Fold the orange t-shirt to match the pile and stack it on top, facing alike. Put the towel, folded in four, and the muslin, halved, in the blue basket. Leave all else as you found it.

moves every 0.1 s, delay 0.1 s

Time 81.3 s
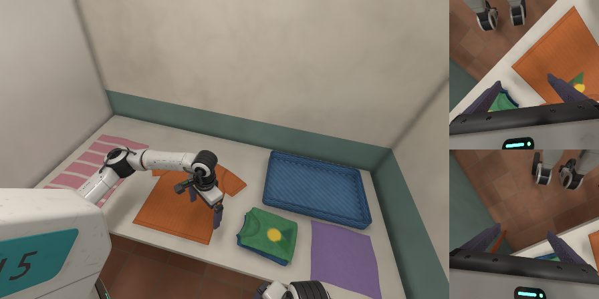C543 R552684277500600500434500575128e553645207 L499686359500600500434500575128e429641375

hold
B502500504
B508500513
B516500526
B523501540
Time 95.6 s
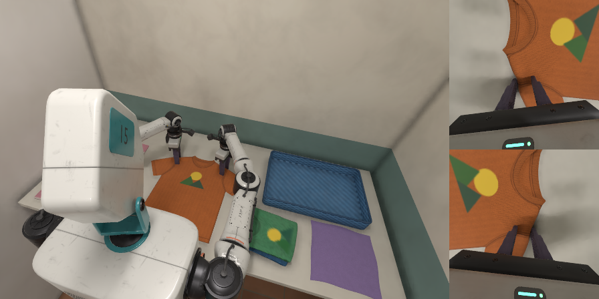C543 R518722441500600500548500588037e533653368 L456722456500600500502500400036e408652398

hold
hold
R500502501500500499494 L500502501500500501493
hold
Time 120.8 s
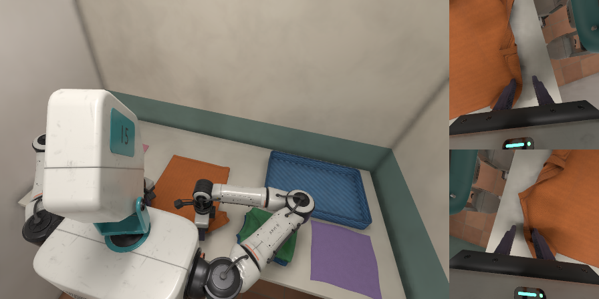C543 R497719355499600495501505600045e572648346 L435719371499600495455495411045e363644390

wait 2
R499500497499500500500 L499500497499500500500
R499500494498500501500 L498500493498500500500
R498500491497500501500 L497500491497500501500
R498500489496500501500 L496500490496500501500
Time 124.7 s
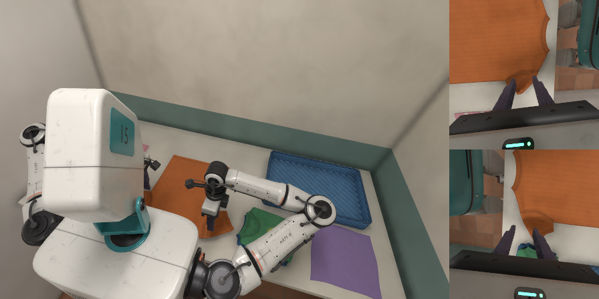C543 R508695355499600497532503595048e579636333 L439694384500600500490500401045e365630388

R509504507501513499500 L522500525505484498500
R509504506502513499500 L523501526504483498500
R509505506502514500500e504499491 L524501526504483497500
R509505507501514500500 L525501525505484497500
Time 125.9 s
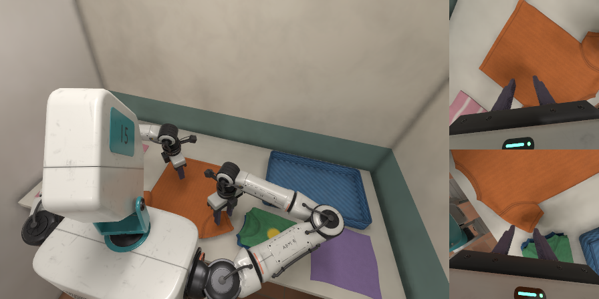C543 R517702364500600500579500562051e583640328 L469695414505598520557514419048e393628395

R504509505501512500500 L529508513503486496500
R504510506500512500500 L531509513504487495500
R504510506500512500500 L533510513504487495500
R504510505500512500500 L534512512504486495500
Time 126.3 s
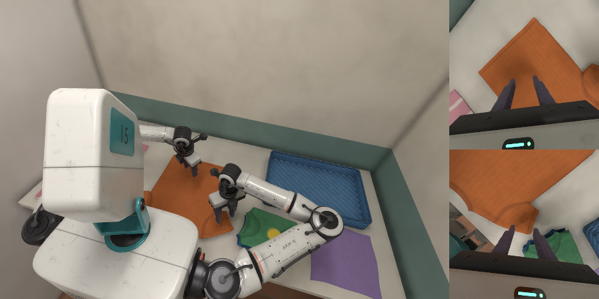C543 R519707366500600500589500546051e583642328 L482699421506596526574513434048e406630396

R505509505500511500500 L534512511504487494500
R504509505500510500500 L534512511503487494500e530506494
R503508505501510500500 L533513511503487494500
R502507504501508500500 L532513509503489494500
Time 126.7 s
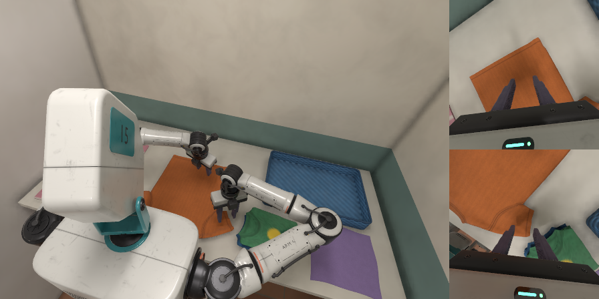C543 R521710368500600499595500532051e584643328 L495704425507595531585510449048e416633394

R502507503500507500500 L530513508503490495500
R502505502500506500500 L528512508503490495500
R502503502500504500500 L527511507503491495500
L523509506502492495500
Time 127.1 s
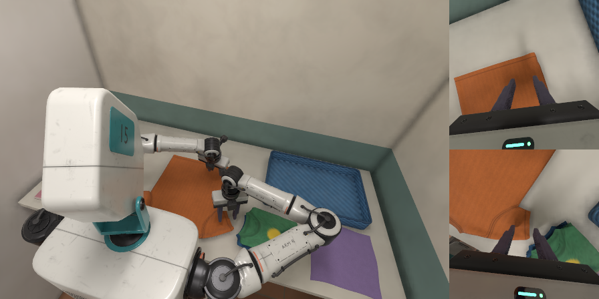C543 R522713370500600500598500520051e584644328 L510710430508593536594505466048e433639389

L520508506502493496500
L515506505502495497500
L511505503501496498500
L506502502
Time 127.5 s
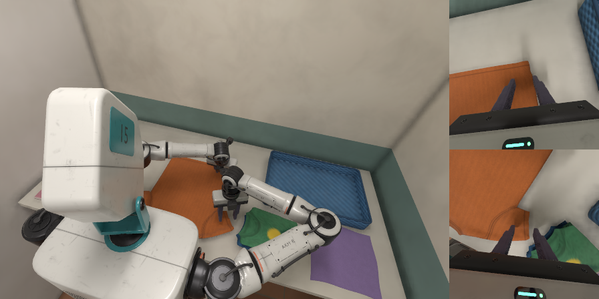C543 R522713370500600500598500520051e584644328 L518713433509592539597501476048e440643385

hold
hold
hold
R500503500 L500502500
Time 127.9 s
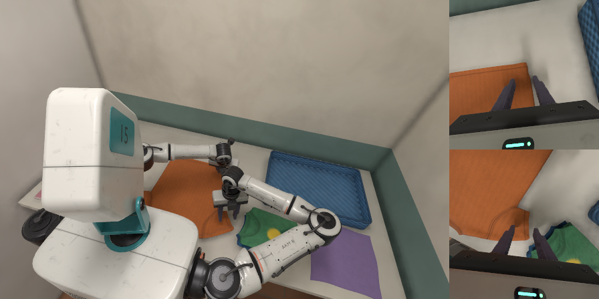C543 R522713370500600500598500520051e584644328 L519714433509591539597500477048e441644385

R500506499 L500505500
R500508499 L500507500
R500509499 L500508500
R500509498e501501499 L500509500
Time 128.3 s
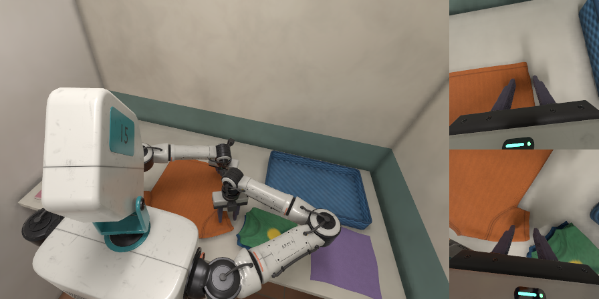C543 R522716370500600500598500520051e584646328 L519716433509591539597500477048e441645385

R500510498e500499499 L500509500
R500510499e501503499 L500508500
R500508499e500504500 L500508500
R500506499 L500506501
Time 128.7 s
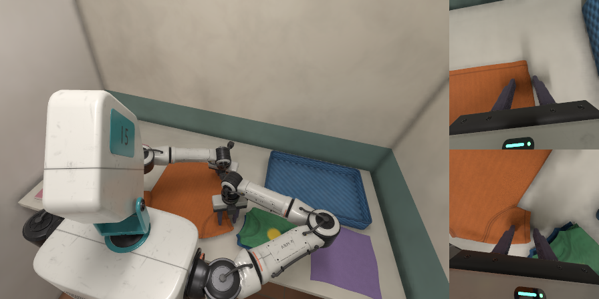C543 R522720369500600500598500520051e584646328 L519719433509591540597500477048e441647385

R500505500 L500505500
R500503500 L500503499500500499503
L500503500500500499503
hold
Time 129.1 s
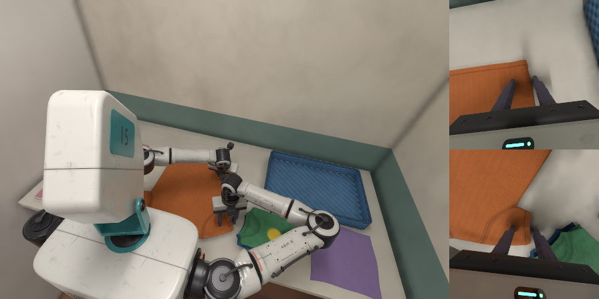C543 R522722369500600500598500520050e584647328 L519721433510591540597500477048e441648385

hold
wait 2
R499502500500500500494 L499503500499500500493
R498502500500500500488 L498503500499500500487
R498502499 L497503500
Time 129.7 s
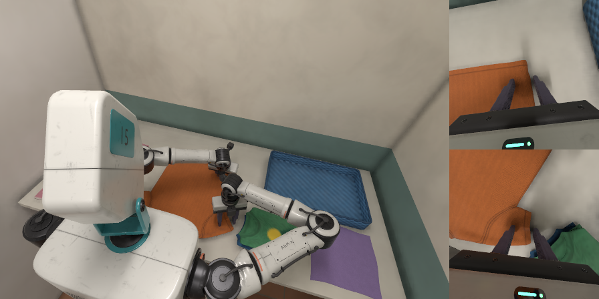C543 R521722369500600500598500520048e584647328 L518721433509591540597500476043e441648385

R498502499500500499484 L498503500500500500488
R498502499 L498503500
R498502499500500500494 L498503500499500500494
R498502499 L498503501
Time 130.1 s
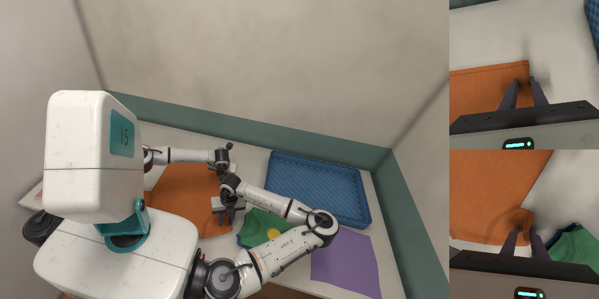C543 R520722369500600501598500520025e584647328 L517721433509591540597501477025e440647386

R498502500499500500494 L498503500499500500494
R498502499
R498502499500500499494 L498503500500500499494
R498502499 L497503501
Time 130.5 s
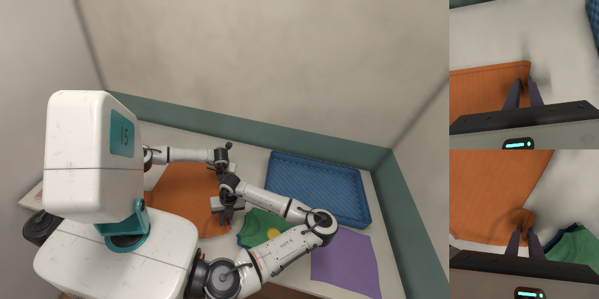C543 R519722369500600500598500520013e583647329 L517721433510591540597500477014e439647387

R498502500500500500493 L498503501499500500493
R497502499499500500493 L497503501499500501493
R498502499 L498503500
R498502499 L498503500
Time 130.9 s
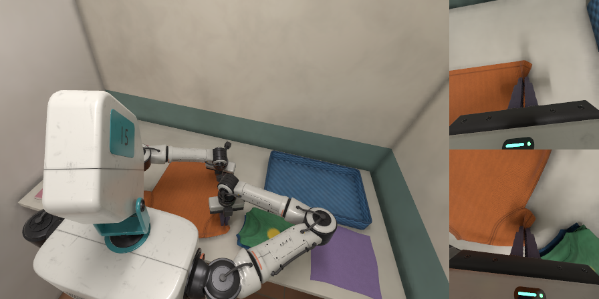C543 R518722368500600500598500520005e583647330 L516721434510591540597500476005e438647387

R498502499 L498503500
L498503501
L498503501
R499502500
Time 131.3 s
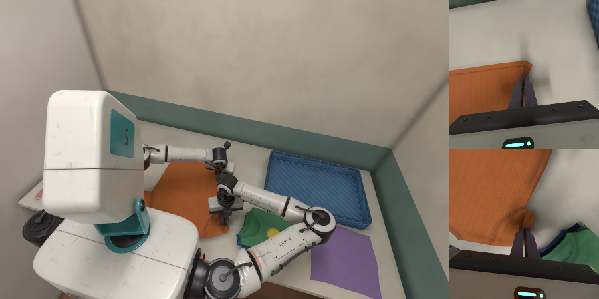C543 R518722368500600500598499520005e582647331 L515721434510591540597500476004e437647388

hold
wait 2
R497497500500502500500 L498500500499500498500
R495491500500504499500 L497498500499500497500
R493486501500505498500 L496495501498500495500
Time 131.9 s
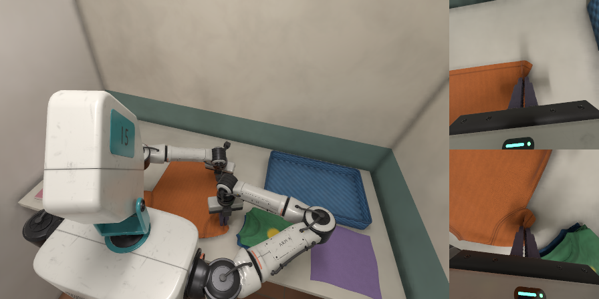C543 R517721368500600500598500518005e582647331 L515720434511591539597499476004e436647388

R492482502499506498500 L498493501498500494500
R490482502499507497500 L497493502498500493500
R489483502499507497500 L497493501498500493500
R487484503499508497500 L496494501498500493500
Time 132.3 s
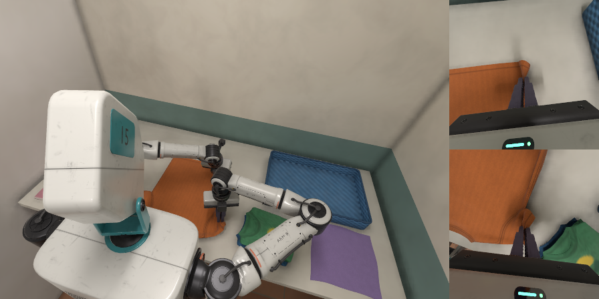C543 R513713369504600499600496508005e577641338 L513718434520591537596488476004e427645393

R485485504500508497500 L496495501498500493500
R480486505500509496500 L494496502498500493500
R478486506500510496500 L494496502498500492500
R476487507500510496500 L493496502497500492500
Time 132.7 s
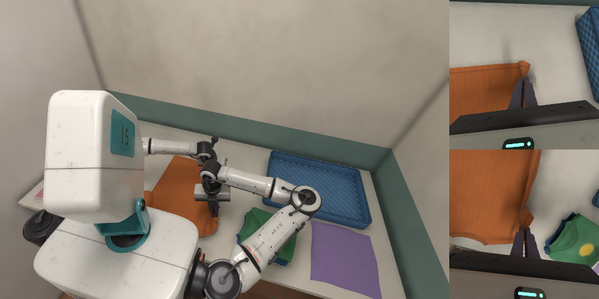C543 R506706371510600498599490495005e568636347 L511715435530589535595477477004e417645396

R476489507500510496500 L493497502497500492500
R475492506500510496500 L494498502498500492500
R476495506500509496500 L494498501498500492500e478500504
R478498506501509496500 L494498501497500492500e481502504
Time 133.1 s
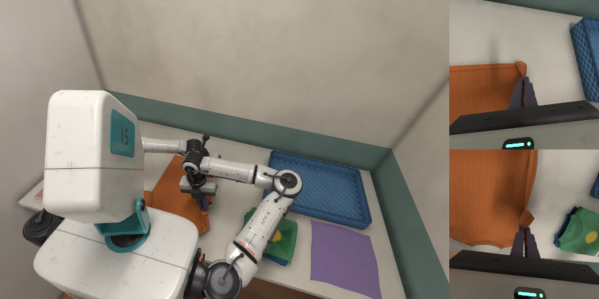C543 R496702373515599496597485481005e558633354 L509714435539586533592466478004e409646398

R479501506501509496500 L494499502498500493500
R480505506501509496500 L494501502498500492500
R480507505501509496500 L495501501497500492500
R480507505502509496500 L495500502498500492500
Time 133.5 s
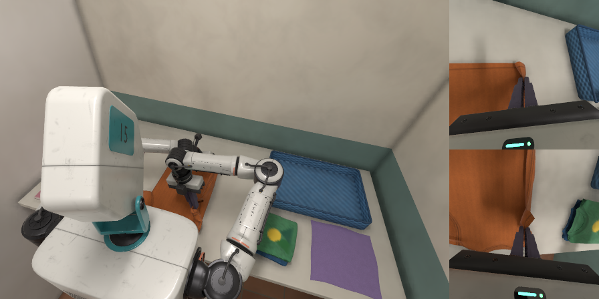C543 R485703375522597494591478466005e542630363 L506714436551581530586453479004e398649399

R481508505502509496500 L495501501498500492500
R483509505501509496500 L494502502498500493500
R483509504501508496500 L495502501498500493500
R484510504502507495500 L495501501498500492500
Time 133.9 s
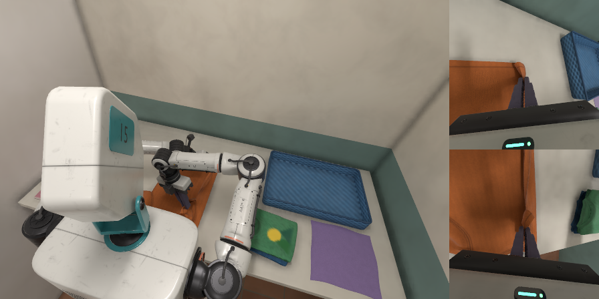C543 R477707377527596493584473454005e530631367 L503714437560575528580443481004e390653398

R485512504502507495500 L495502501498501492500
R485514504502508496500 L495503502497500492500
R486514504502507496500 L496503501498500493500
R489512503501506496500 L497502501499500494500
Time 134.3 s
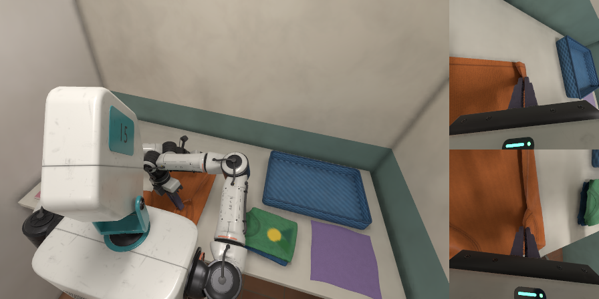C543 R470712379533594492576468443005e518634369 L501715437568568525573434483004e384658397

R492509502501504497500 L497502501499500495500
R496505501501502499500
hold
hold
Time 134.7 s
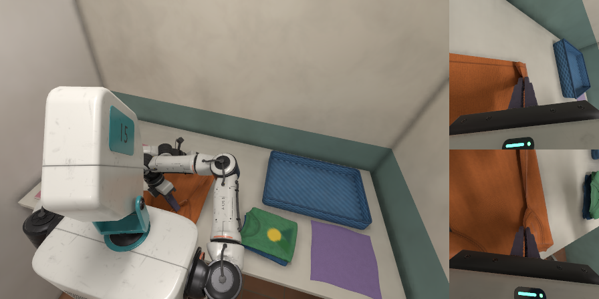C543 R468715379537593491572466439005e514635369 L500716437572565525569429483004e381660397

hold
hold
R499501501501500503504 L499500500500500503505
R498502501502500506512 L498501501501500506512
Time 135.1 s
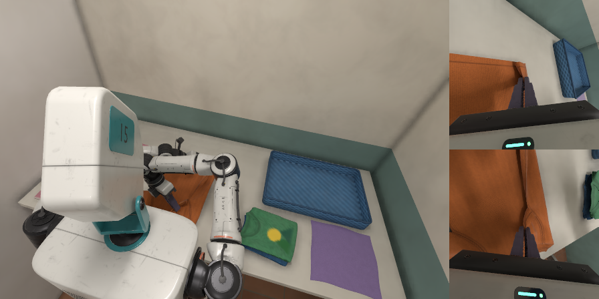C543 R467715380535593492572468439005e516635369 L500716437571566525570431483004e382659397

R497502502502500509500 L496501501502500508500
R496502503502500511520 L495501501503500510521
R496502503503500511500 L495501501503500510500
R496503503503500510500 L495501502503500509500
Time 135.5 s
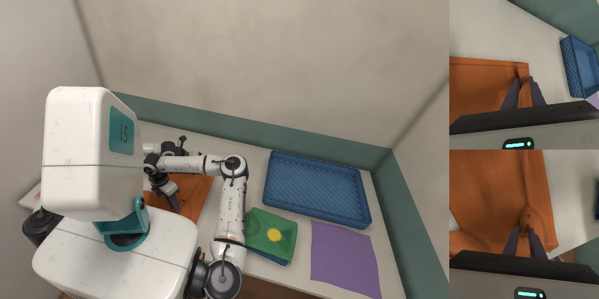C543 R466716380520598495576481438025e524636369 L498716438562574527579441481025e386655398

R494502504502500509500 L493501502502500508500
R493501505502500508500 L492501502501500508500
R491501506502500507500 L489501503501500508500
R490501508502500507500 L488501505501501507500
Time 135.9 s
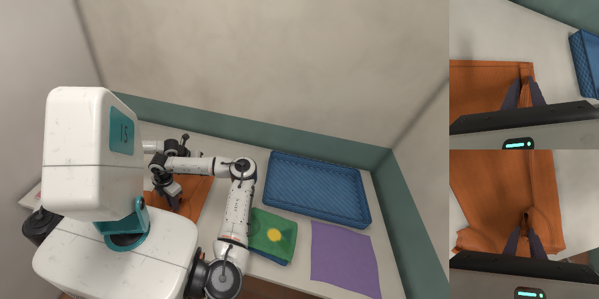C543 R463717383508600498578493438025e530638368 L495716439552580529585452480025e388651398

R488501508502500507500 L487501505501501506500
R488501508502500507500 L486501505501500506500
R489501507502500506500 L485500505501500506500e500492500
R490500507501500506500 L486500505500500506500e498491499
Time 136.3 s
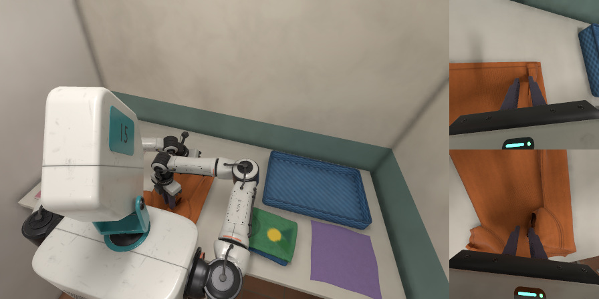C543 R458718386498600501578502438025e531640368 L488717441545584529589460478025e388648398

R492500505501500505500 L487500504500501505500
R494499503501500504500 L488499503500501505500
R496496501502500504500 L488497503500500504500
R499493500502499504503 L490493503500500503503
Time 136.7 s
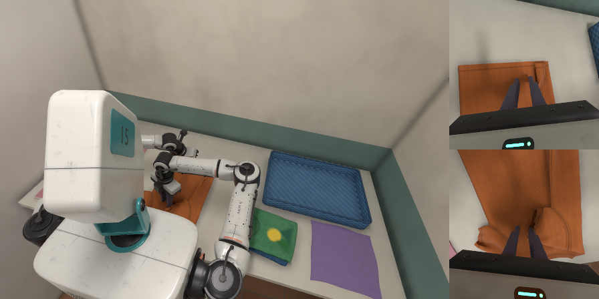C543 R455717387491600502578509438025e533641368 L483716442539587529592467478025e387646398

R500488500501499504500e511493496 L490488502500500503500
R501483499501498503504 L490484501499500503500
R501481498501498503500 L491482501499501503500
R501482498501498503505 L492483502499501503505
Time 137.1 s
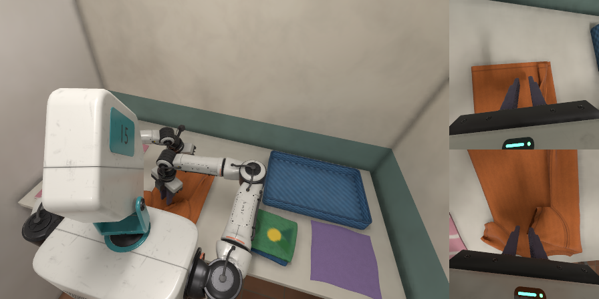C543 R455710387485599504579514440029e538638366 L479710443535589528593470477028e385642397

R501485499500498502500 L493486501
R501488499500498501500 L495489501500500501500
R500494500 L497494500
R500498500 L500498500500500501500
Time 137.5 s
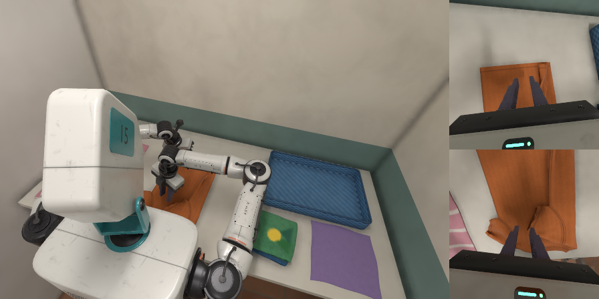C543 R455705387483598504580516442030e539636365 L476705443534590527593472477030e384640397

hold
hold
B500500501
B500500511
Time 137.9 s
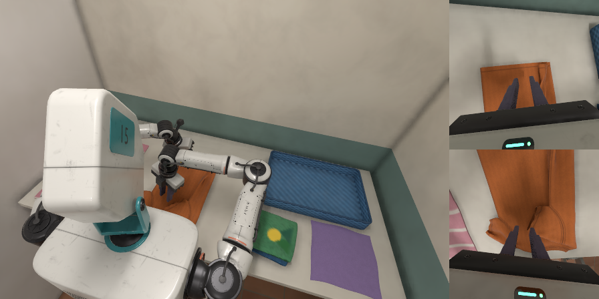C543 R455705386483598504580516442030e539636365 L476705443533590527593473477030e384639397

B500500528
R499501500 L498500501 B500500544
R498500500 B500500553
R499500500 L499500500 B500500553
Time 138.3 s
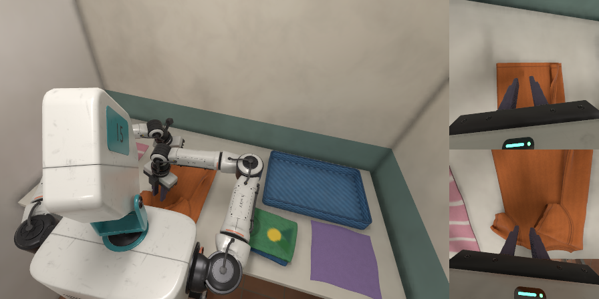C543 R444705386483598502586516452030e530636375 L458705445529590531596473489030e373639388

B500500544
B500500527
hold
R501500500 L502500500
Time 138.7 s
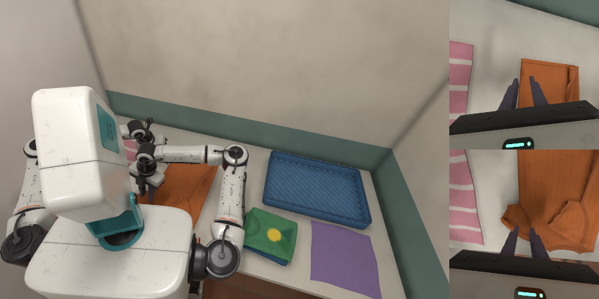C543 R436705385483599500590516460030e522636382 L444705445527590534596472497030e364639380

R501500500
hold
hold
R511499503501501499500 L492499498499502501503
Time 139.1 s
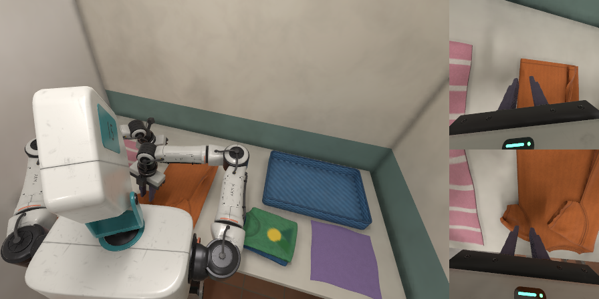C543 R436705385483599500590516460030e523636381 L445705445527590533596473497030e365639380

R524499506502502498500 L484498496498504503505
R535498508504503497500 L477498495497505505500
R542497510505504496500 L472498495497506506507
R547497512505505495500 L468497493496508506500
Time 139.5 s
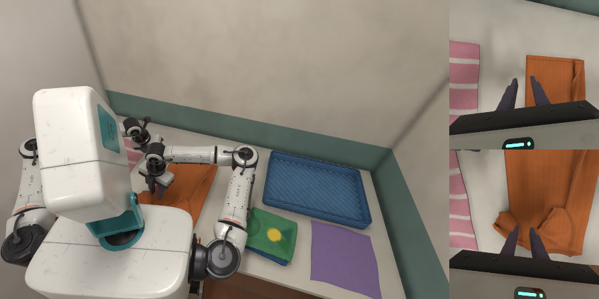C543 R450704389487599507589515457030e534634379 L436704443523593528597479491038e360639378

R549497513505505495500 L466497492495508506503
R550497515505504495500 L468497491495508506500
R549497516504503495500 L471497489496509506503
R543498516504503495500 L477498487496508506500
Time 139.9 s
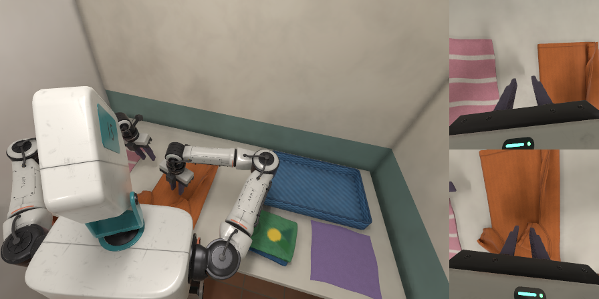C543 R472703396494599515587513452030e550633372 L422703438518597519597486479044e354638375

R537499517504502496500 L483499486496507506500
R532500520503500497500 L490500484497507505500
R528501522502499497500 L495502481497507504500
R526503524502498496500e509499493 L497503478497507504500
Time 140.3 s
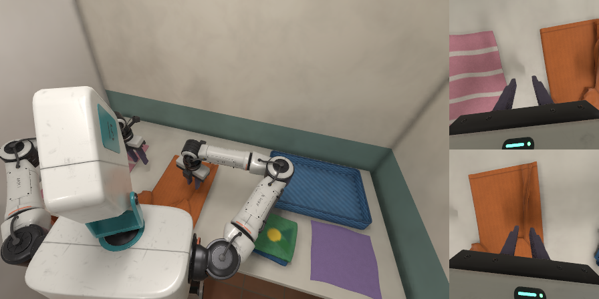C543 R486703405498598520587511452030e558634367 L417703431513598513595492469044e351637373

R526505526503497496500 L499504477497507504503
R526505528503496497500 L500504475498507504500
R526507529502495497500 L501505473498507504500e497495497
R525507529502494496500 L502506473497507504500
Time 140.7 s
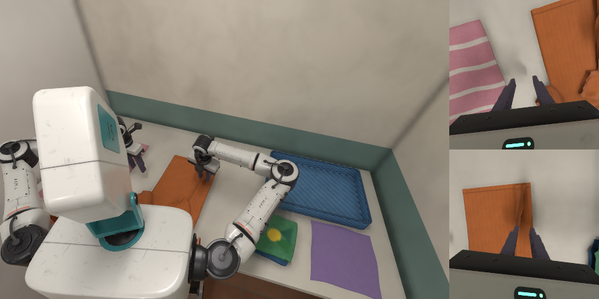C543 R497705418502597523590508458030e561636365 L417704420508599508591496459047e350636372

R524508529502494496500 L503506473497507503500
R523508529502494496500 L503506473497507503500
R521508528502494497500 L503506473497506503500
R519508526502494497500 L504506475498506503500
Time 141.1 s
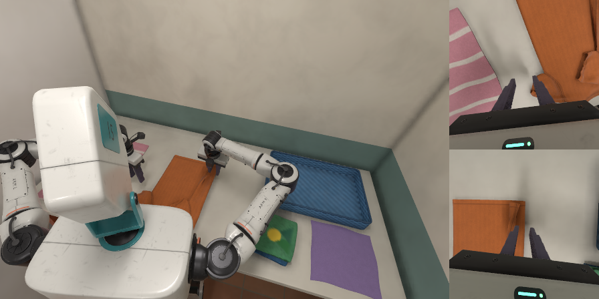C543 R507709430504597525594504467030e562639365 L419707408504600504587499450047e349636371

R518507525502495497500 L504506477498506502503
R515506522501495497500 L503505480498505502500
R513506518501496498500 L502504483498504502500
R510504514501497498500 L502503486498503501500
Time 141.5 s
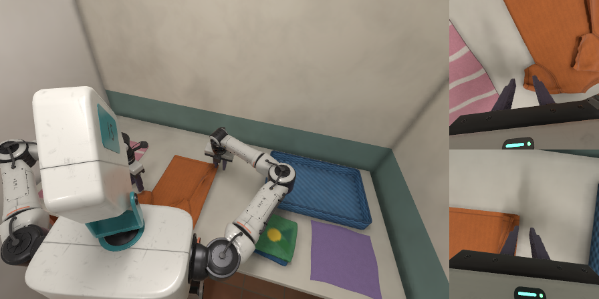C543 R514712440506596527597501474030e560641367 L420709399501600501582500443050e350636372

R508502511501498498500 L502502490498502501500
R504501506501499499500 L500501495
hold
L500500500
